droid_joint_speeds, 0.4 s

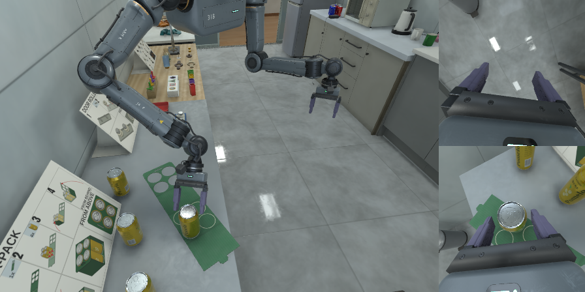R joints 11 63 -59 97 -5 -65 -58, 407 -495 115, 40 -55 -74, -81 -58 -1, 78. L joints 5 -6 9 98 15 -98 83, 466 267 170, 9 -14 -99, -96 -29 -5, 94. Torso joints 648. Base. Camera 843 -756 784, -57 53 -63, 70 72 -2

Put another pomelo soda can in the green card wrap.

[-0.36, 0.46, 0.31, 0.47, -0.28, -0.05, 0.39, 0.08, 0.00, 0.00, 0.00, 0.00, 0.00, 0.00, 0.00, 0.00, 0.000, 0.000, 0.000, 0.000]
